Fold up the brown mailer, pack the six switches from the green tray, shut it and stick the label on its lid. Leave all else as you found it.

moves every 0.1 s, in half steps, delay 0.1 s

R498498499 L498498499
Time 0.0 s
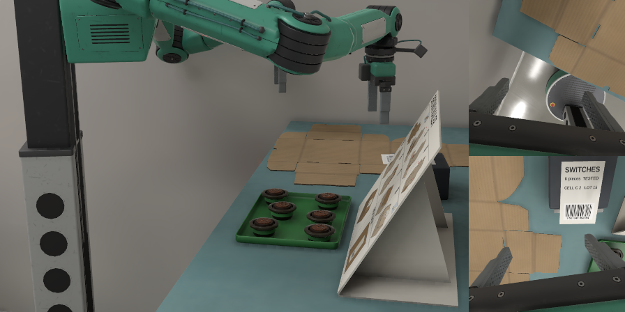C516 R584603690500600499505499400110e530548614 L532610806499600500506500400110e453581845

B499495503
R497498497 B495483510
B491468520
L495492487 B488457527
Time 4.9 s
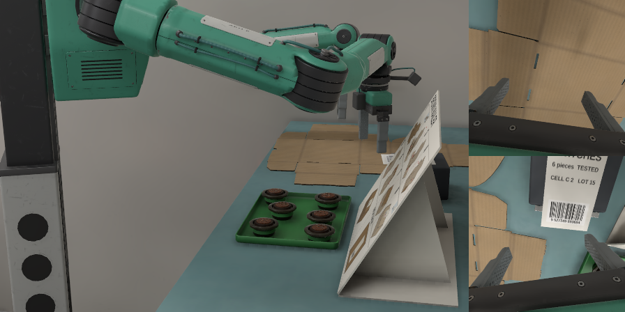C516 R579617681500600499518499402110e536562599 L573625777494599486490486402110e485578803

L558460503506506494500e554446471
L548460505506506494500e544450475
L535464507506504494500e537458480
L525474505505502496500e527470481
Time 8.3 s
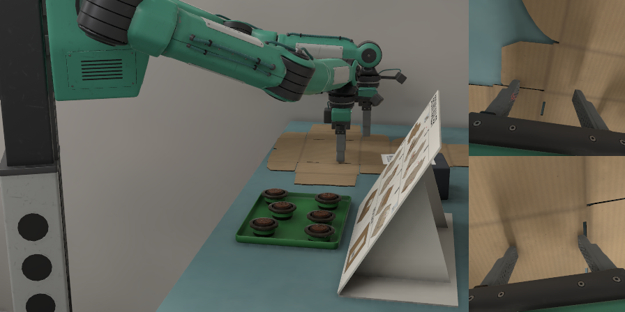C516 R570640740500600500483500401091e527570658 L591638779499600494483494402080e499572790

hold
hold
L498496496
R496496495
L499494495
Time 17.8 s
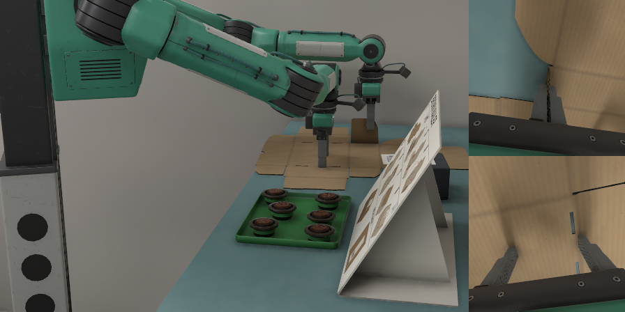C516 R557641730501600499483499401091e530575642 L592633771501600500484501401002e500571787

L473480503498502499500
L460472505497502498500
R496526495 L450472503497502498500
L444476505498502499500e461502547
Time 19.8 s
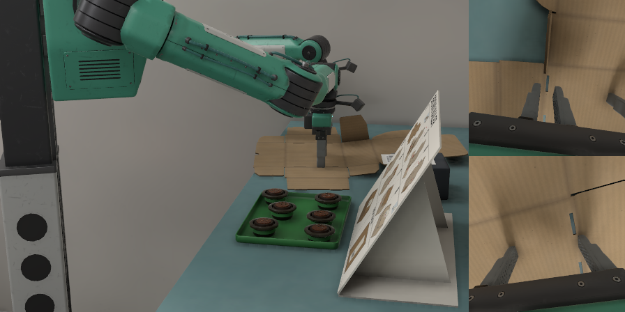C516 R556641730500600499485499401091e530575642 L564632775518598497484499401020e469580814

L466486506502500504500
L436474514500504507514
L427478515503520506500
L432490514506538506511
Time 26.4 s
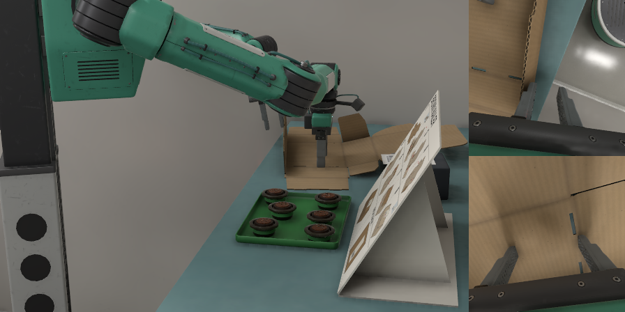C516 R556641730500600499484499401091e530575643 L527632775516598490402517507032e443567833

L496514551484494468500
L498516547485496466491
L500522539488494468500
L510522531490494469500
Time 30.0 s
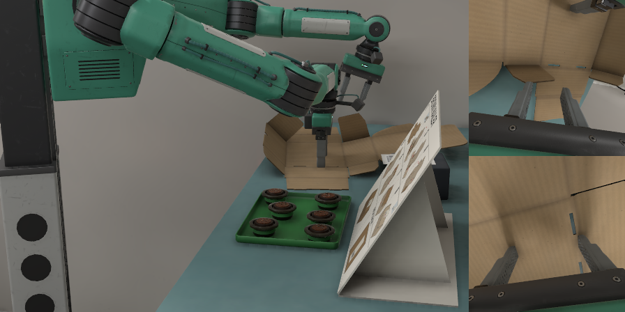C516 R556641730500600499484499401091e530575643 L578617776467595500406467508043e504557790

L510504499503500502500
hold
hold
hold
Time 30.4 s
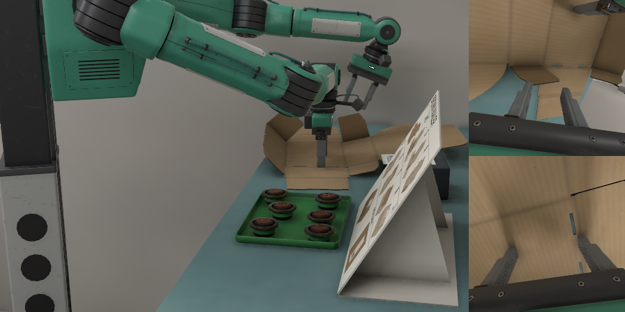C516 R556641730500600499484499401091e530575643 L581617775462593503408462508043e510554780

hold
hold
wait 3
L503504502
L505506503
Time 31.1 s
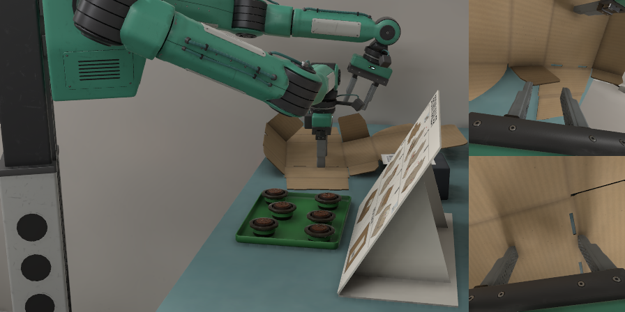C516 R556641730500600499484499401091e530575643 L581617775463593503408463508043e510554780

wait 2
L500502500
hold
L500504500
L500516500
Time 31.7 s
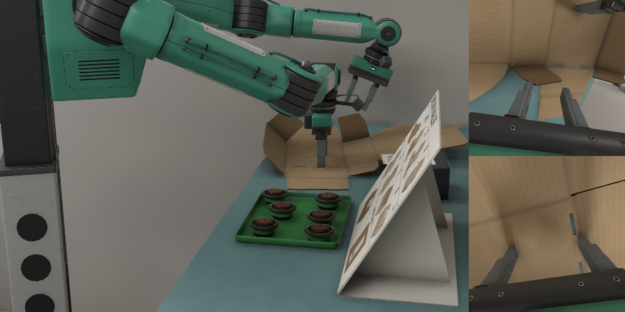C516 R556641730500600499484499401091e530575643 L581618776463593503408463508043e510554779

L499530497500498500500
L499534497
L501530498
L500528500
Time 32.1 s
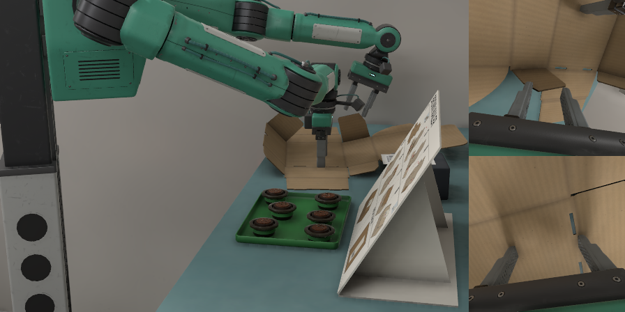C516 R556641730500600499484499401091e530575643 L582623775463593502407463507043e510556777

L495524501501500503500
L490518501
L485516503
L473508503
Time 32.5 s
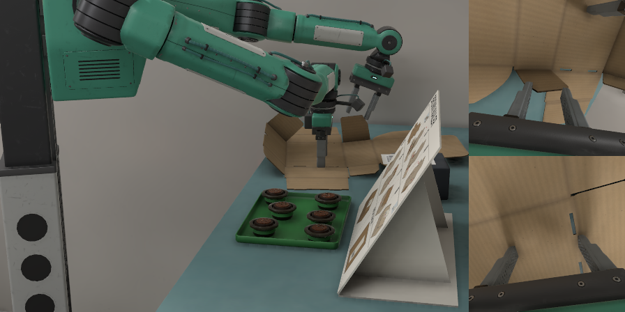C516 R556641730500600499484499401091e530575643 L583624775464593503407464507043e511557776

L460506502
L451510504
L447518504
L445524503
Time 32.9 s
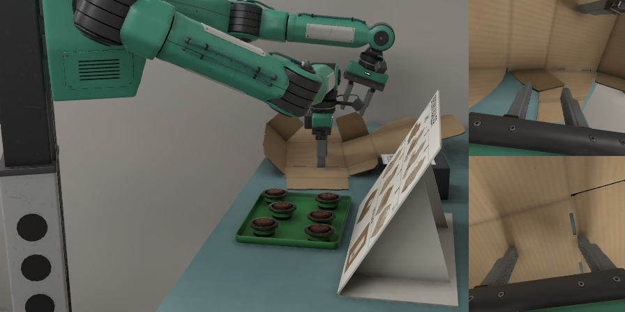C516 R556641730500600499484499401091e530575643 L579622775466594503406466507043e506558786

L443528502
L445532503
L448532502
L448532502
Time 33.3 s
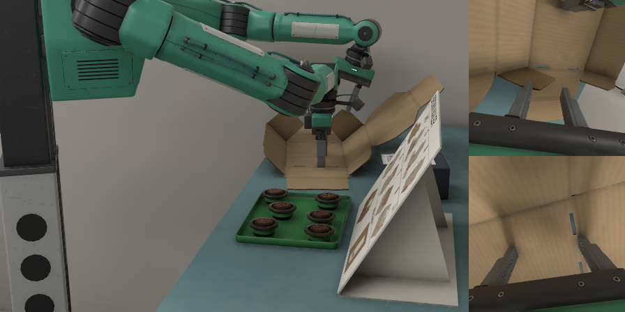C516 R556641730500600499484499401091e530575643 L570619775466594503406466506042e499561797

L451530502
L453530501
L459528499
L463528500
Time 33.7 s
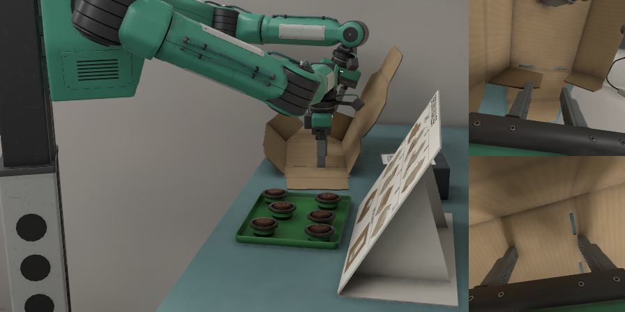C516 R556641730500600499484499401091e530575643 L560620776465594503407465506041e492564804

L470528499
L482522499
hold
R500544493
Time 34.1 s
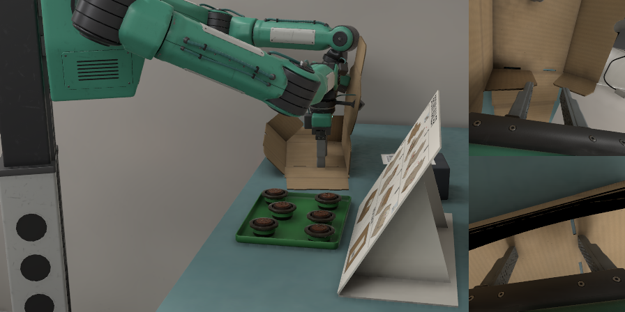C516 R556641730500600499484499401091e530575643 L553622776464593503407464506042e488566807

hold
R503498499500500500500
R497478498503500499500 L501512498
R487456502504500498510
R466432508501496494500
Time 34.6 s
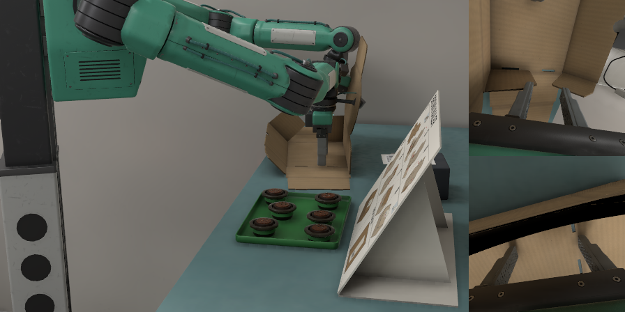C516 R557640730500600499484499401091e531574642 L554623776463593502407463507042e488566807

R446416522500492488509
R433422528501490487500
R424434528500490488500e500482523 L495510497
R414458525499494486500e494494531 L495512497
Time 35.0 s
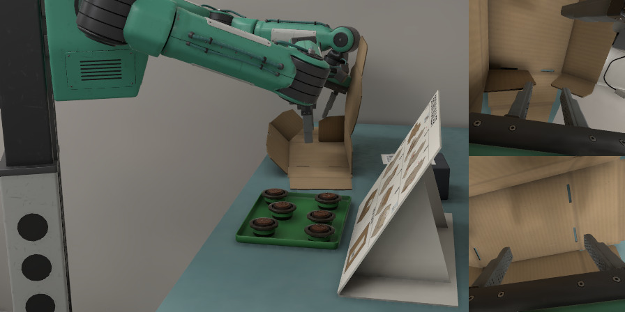C516 R548625734507600500488501401108e533568642 L554623776464593502407463507042e487566808

R404482523497498485500e488504537 L495512497
R397500522497498485500e482512543 L495512497
R401512519499500486500 L497512498
R423536513500500488500
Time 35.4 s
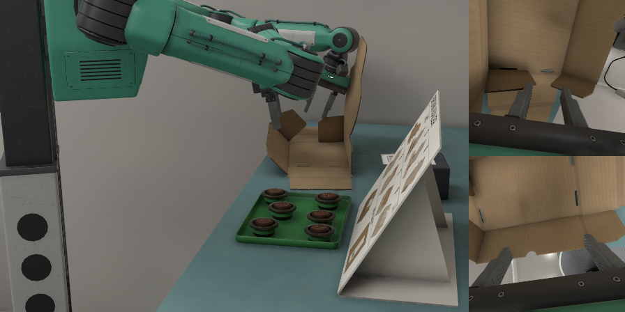C516 R526618740520598499492501400108e531568650 L554623776464593502407464507042e487567808

R451560509500500493500 L498512496
R482572503 L498514496
R510566499
R528530495
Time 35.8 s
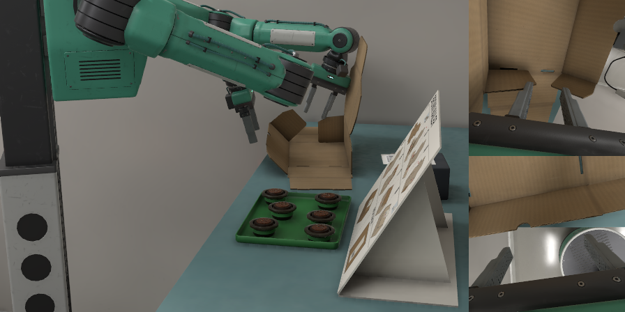C516 R514629743526597499492501400108e527573655 L554623776464593502407464507042e487567808

R540494495e507496488
R542478494
R544476495
R546482496
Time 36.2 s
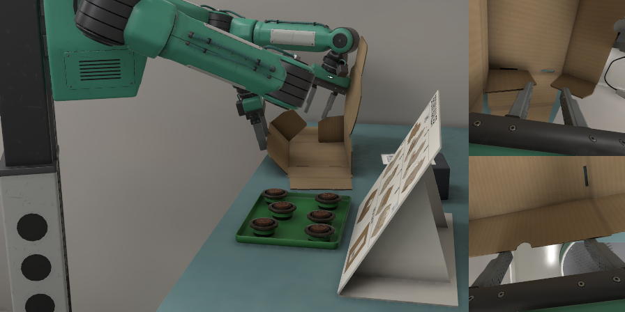C516 R522631742525597499492501400108e528573653 L554623776464593502407464507042e487567808

R544488495
R528494495
L497512498
hold
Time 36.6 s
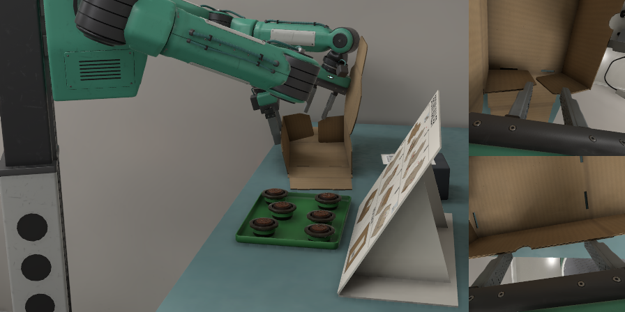C516 R530628742525597499492501400108e530570651 L554623776464593502407464507041e487567808

hold
hold
R501500498
R502502501
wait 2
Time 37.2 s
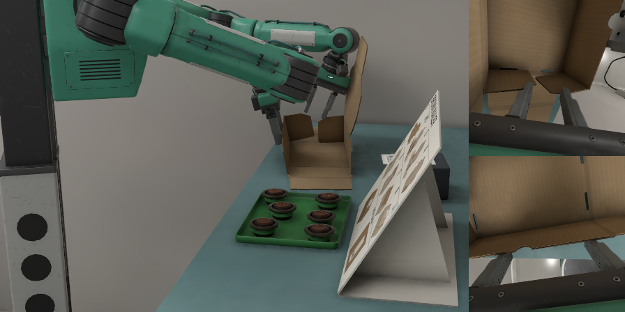C516 R530628742525597499492501400108e530570651 L554623776464593502407464507042e487567808

hold
L496512500501512498500e501492503
L497514501501524491500e494482515
L496516500498518480500e478490526
L494516499496508475500
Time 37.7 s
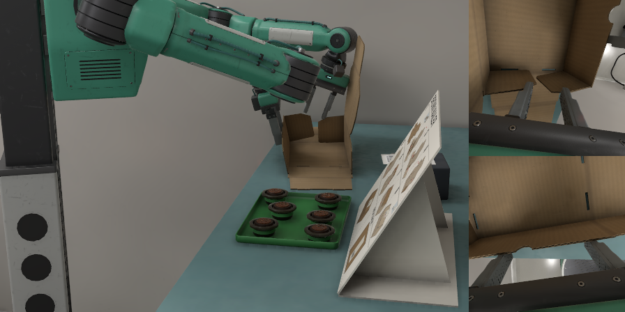C516 R530629742525597499492501400108e530570651 L554624776468595505406468515042e486564810

L494514499497502482500
R499500497
L496510495
L497510494499502502503
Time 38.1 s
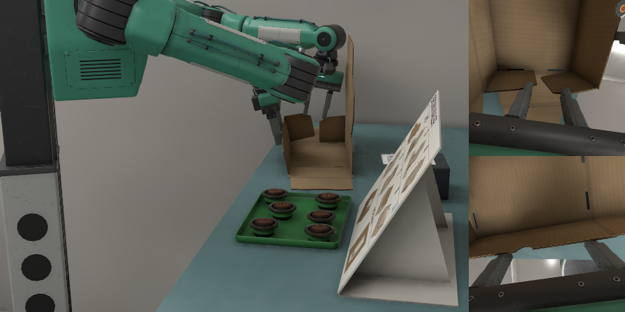C516 R531629742525597499492501400108e530570651 L554624776482598504403481518042e481564815

L498508492499500495500
L501508491498496487503
L501510491497496485500
L501510494499496486503
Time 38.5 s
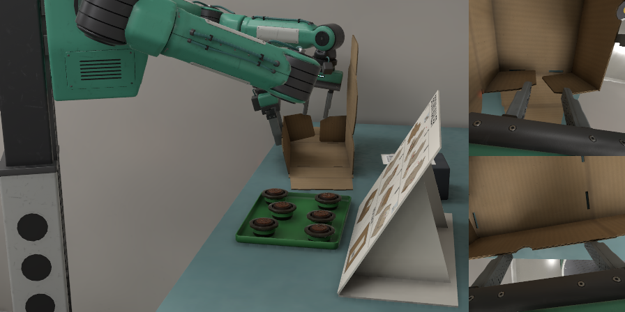C516 R531629742525597499492501400108e530570651 L555624775486599503403486517046e479564816

L500510493498496487500
L500510493497496489503
hold
L495510497499498497500
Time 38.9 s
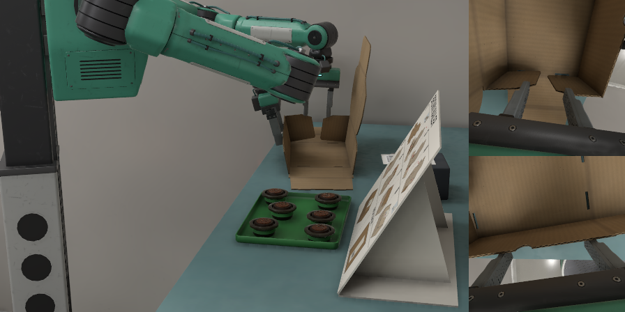C516 R531629742525597499492501400108e530570651 L556624774496600501401496515051e476565818

hold
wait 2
L494514499
L494520499
L492524498
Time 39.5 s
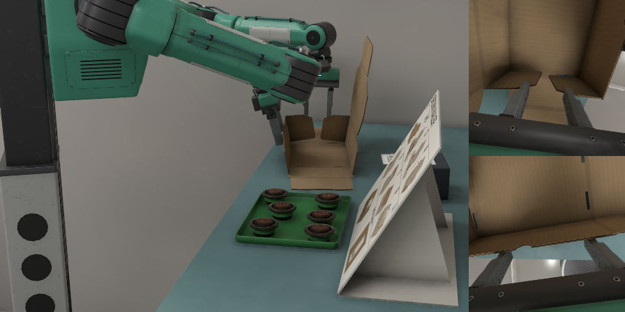C516 R531629742525597499492501400108e530570651 L556624774497600501401497514051e476565818

L492526498
L492528498
L491528499
L491528499
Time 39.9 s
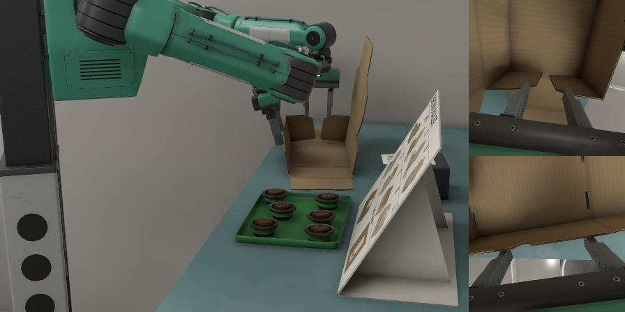C516 R530629742525597499492501400108e530570651 L556624774498600501401498514050e476565818

hold
hold
R494502478503500499474 L491530499
R490502457507500500460
R489504447510500499460e511518437
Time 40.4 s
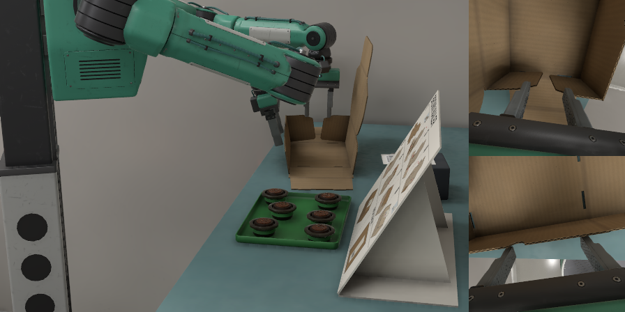C516 R529629739526597500492502400087e530570649 L556624774498600500401498514049e476565818

R488504449508500498460
R487504451507500500471
R488504449507498500469
R489508443509498501500
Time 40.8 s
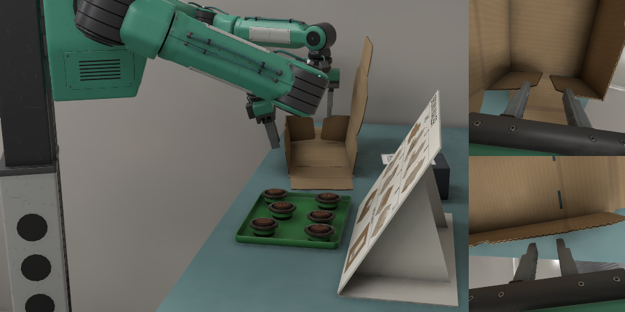C516 R527630727527596507493509401018e532573636 L556624774498600500401498514049e476565818

R493512436511500502492
R506516425512500503500
R522518422517500503500
R544514447518498505500
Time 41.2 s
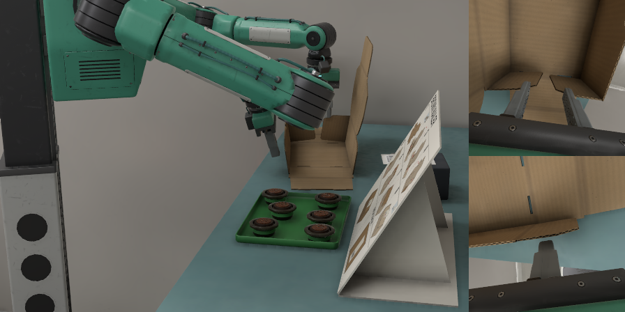C516 R526632715526595515493517402000e533575617 L556624774498600500401498514049e476565818

R565506484518496508500e490500437 L490530501
R571498520516496512500
R565496544513496514500
R546496564509496517500
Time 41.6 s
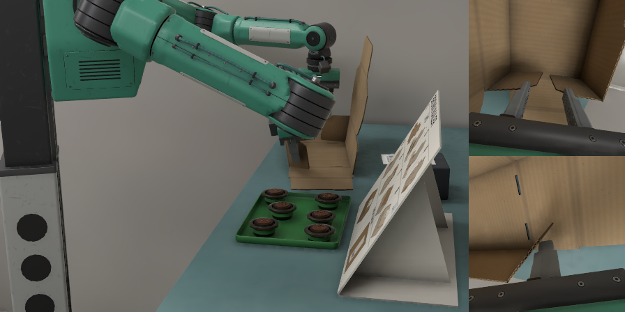C516 R540634711518594529494531405000e531575602 L556624774498600501401498514049e476565818

R527498573506492522500 L489532503
R504500574503490527500
R483502569502490529500
R465504556498492527500
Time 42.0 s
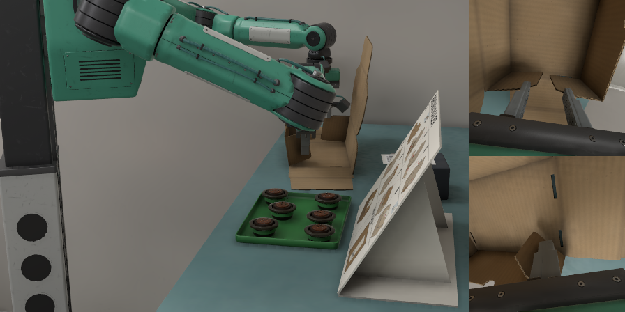C516 R544634726498594533493533406000e533575614 L556624774498600501401498514049e476565818

R458506541496492523500
R473502524498494515500
R493498505501500503500
R518492476503506488500
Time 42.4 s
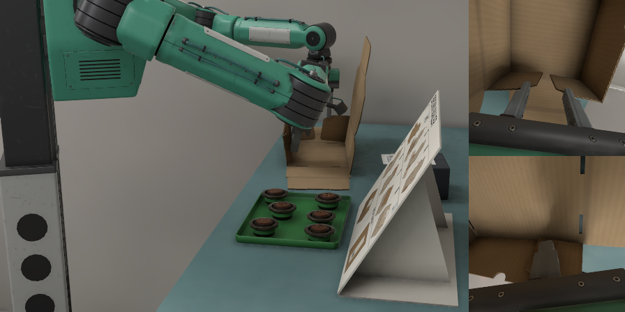C516 R538634733484593532493531405000e532576625 L556624774498600500401498514049e476565818

R541484449503508474500
R540484426503510467500
R528490415500512468500
R528496410502512469500
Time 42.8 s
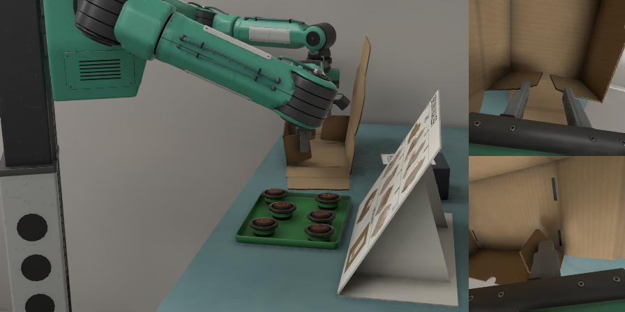C516 R545632720505594534493534406000e534573613 L556624774498600500401498514049e476565818

R538498414502512469500
R554502422502512469500
R568504433505512468500
R579508444506514469500
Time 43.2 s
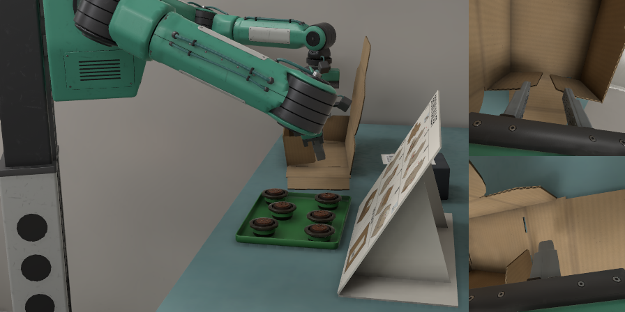C516 R555631702530589534493537408000e531571594 L556624774498600500401498514049e476565818

R583510460506514469500
R587512490504512472500
R575512518505508480500
R527510537501502494500
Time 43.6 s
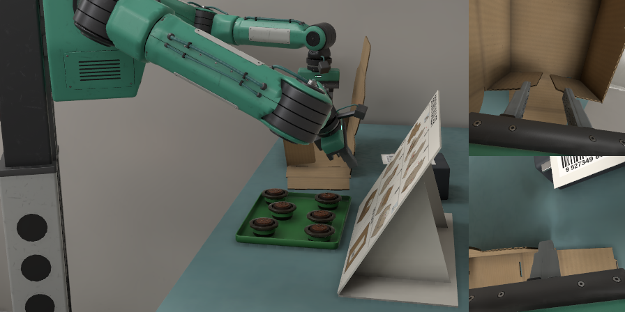C516 R572633695550580534493542410000e528573587 L556624774498600501401498514049e476565818

R478504543496498507500
R447500548496492519500
R440502553494488527500
R447498557494486531500
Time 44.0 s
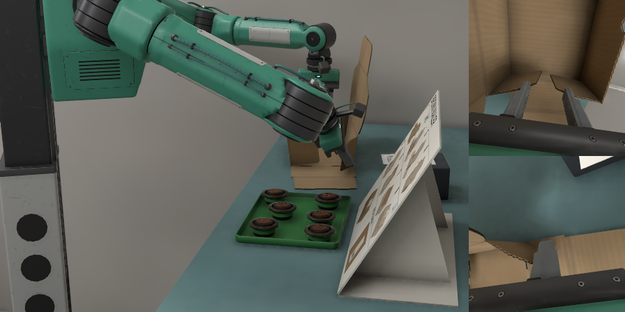C516 R569635703544583534493541409000e530574594 L556624773498600501401498514050e476565818

R459496559494486534500
R474496566493488533500
R486498568493490528500
R505500567492494514500
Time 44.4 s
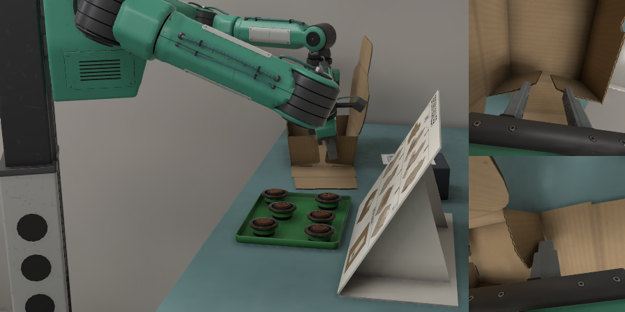C516 R562634717520592533493535406000e534572607 L556624773498600500401498514049e476565818

R523502564490500497500
R538504554490504485500
R542504540492506482500
R529502521496504486500
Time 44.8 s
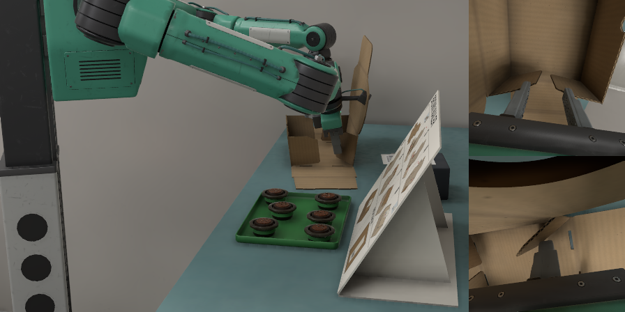C516 R568635729523594526493528404000e535569624 L556624773498600500401498514049e476565818

R507496504500500496500e498506503
R477482475505496512500
R455468449508494523500
R463460428503494523500
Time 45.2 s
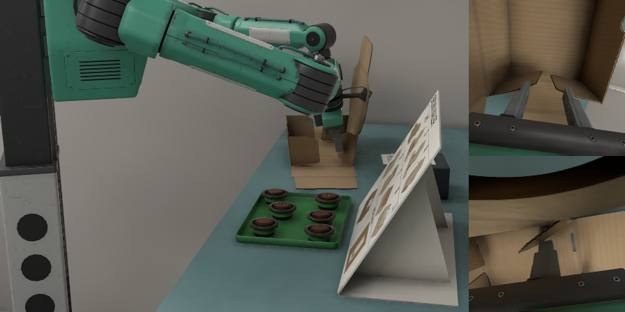C516 R566632727520594527493529405000e536569625 L556624773498600500401498514049e476566818

R476462417496494519500
R478472414487498506500
R472484412481500494500 L492532507
R467490412477502484500
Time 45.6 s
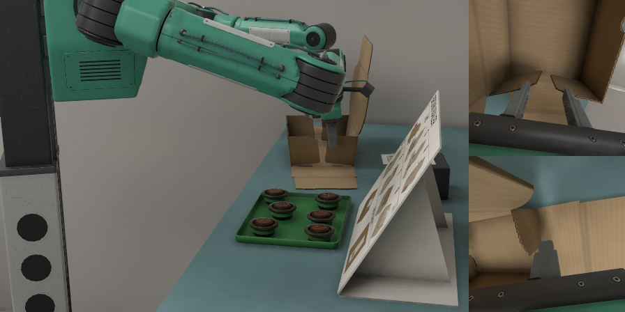C516 R560625709512597523494524403000e537565608 L556624773498600500401498514049e476566818

R466494414475504479500
R465500416475504479500
R465506416477504480500
R473520422481502485500
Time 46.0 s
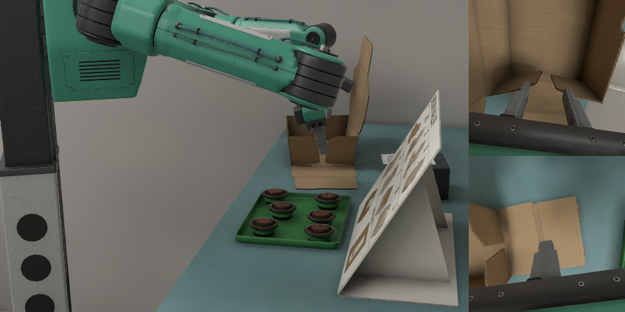C516 R554624692525596508494510401000e536561596 L556624773498600500401498514049e476566818

R481534433485502489500
R488526461
R495508488
hold
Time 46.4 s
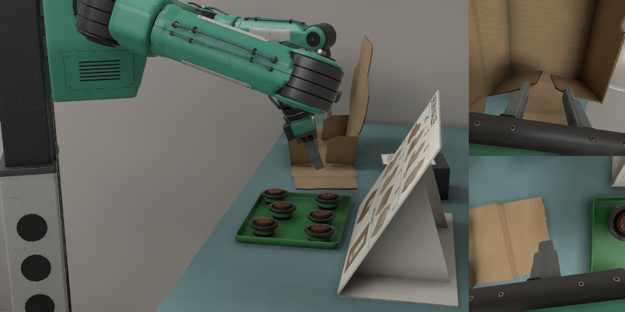C516 R549629678534594498493501400000e534561589 L556624773498600500401498514049e476566818

hold
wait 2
R500500504
R501500505
hold
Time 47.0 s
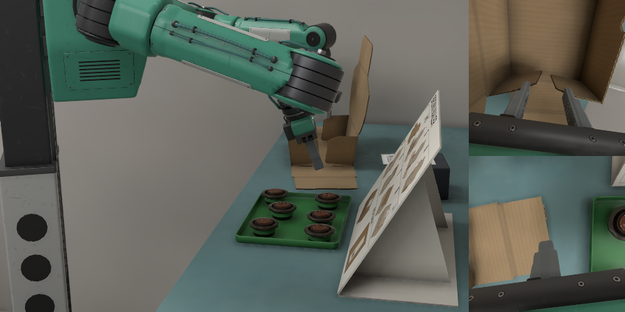C516 R549629678534594498492500400000e534561589 L556624773498600500401498514049e476566818

hold
hold
R497526482
R493548464499498497500
R495536472
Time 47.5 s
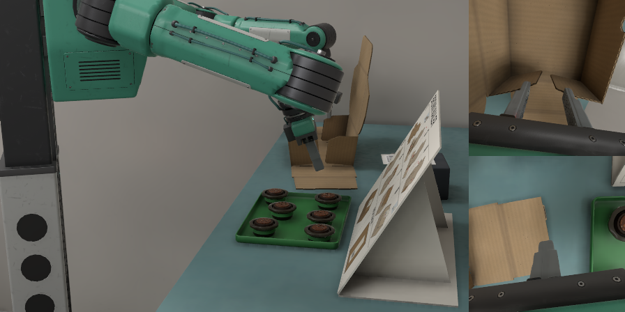C516 R550630678534594498493500400000e533562588 L556624773498600500401498514049e476566818

R500512493500500500500
R501500503
hold
hold
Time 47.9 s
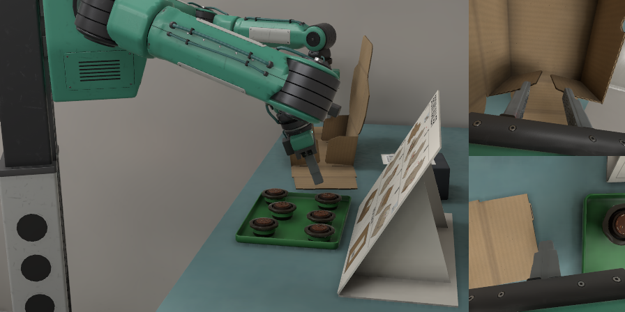C516 R549636673535594498493500400000e531564585 L556624773498600500401498514049e476566818

hold
R501502503
R505504503
R508506502500498500500
R508506502
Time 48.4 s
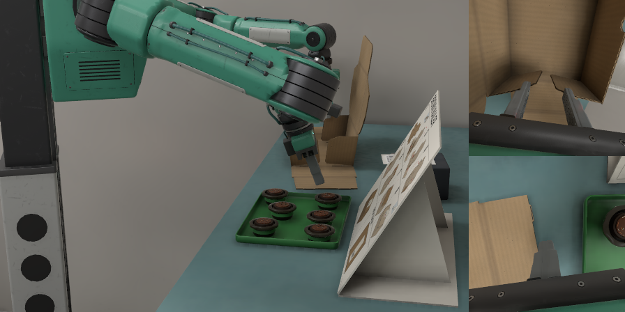C516 R550637673535594498493500400000e531564585 L556624773498600500401498514049e476566818

R508508502
R508508502499498502500
R509506501
R509506501500498500500
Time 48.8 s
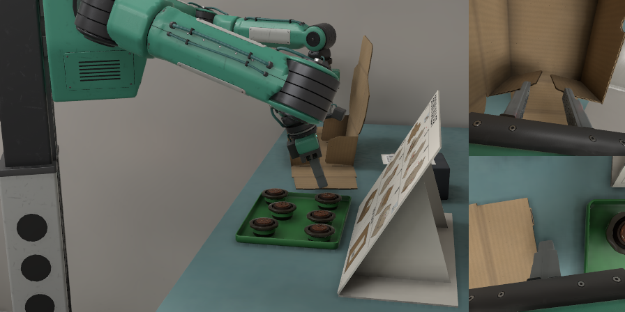C516 R551639673534594498495500400000e531564585 L556624773498600500401498514049e476566818

R508506502
R505508503
R501510503
R499510502
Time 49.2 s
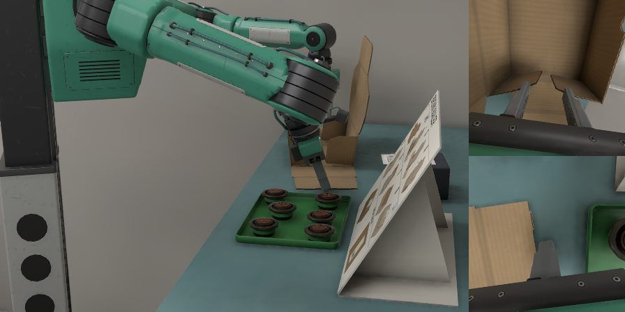C516 R553640672534594499495500400000e531564585 L556624773498600500401498514049e476566818

R501508503
R501500503
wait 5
R500500504
R499502513
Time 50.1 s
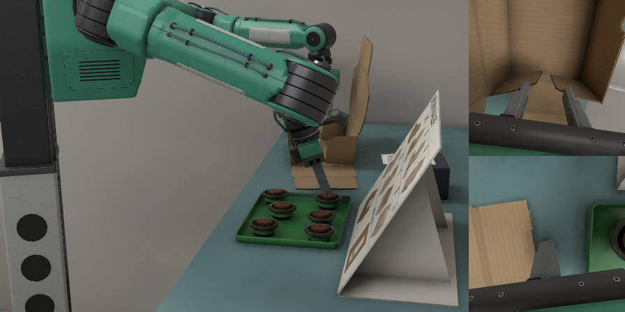C516 R553641672534594498495500400000e531565585 L556624773498600500401498514049e476566818

R496504523500498500500
R497506526
R499506522
R501506519
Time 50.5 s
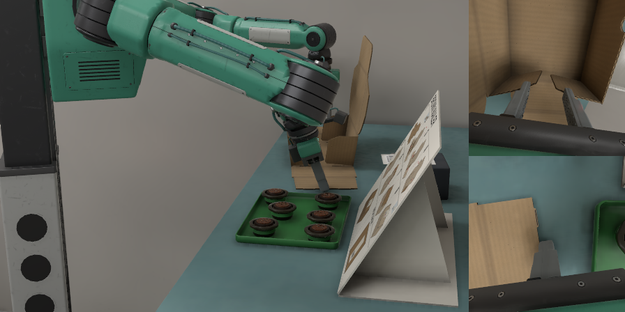C516 R552641675534594498496499400000e532565587 L556624773498600500401498514049e476566818

hold
R501502514 L492532507
R501496514
R500488512510500499500
